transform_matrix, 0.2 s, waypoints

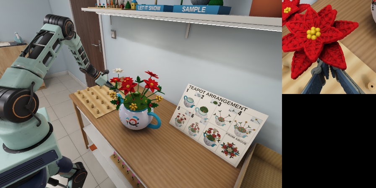R 563 313 115, 63 -29 -72, -42 -91 -1, 2. Base. Camera 136 -513 666, 54 65 -53, 78 -62 4
matrix: 0.651 -0.423 0.630 0.563 -0.312 -0.906 -0.287 0.313 0.692 -0.009 -0.722 0.115; gripper: 0.002
base: 0.000 0.000 0.000

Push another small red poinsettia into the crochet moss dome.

matrix: 0.651 -0.425 0.629 0.563 -0.313 -0.905 -0.288 0.313 0.692 -0.010 -0.722 0.154; gripper: 0.000
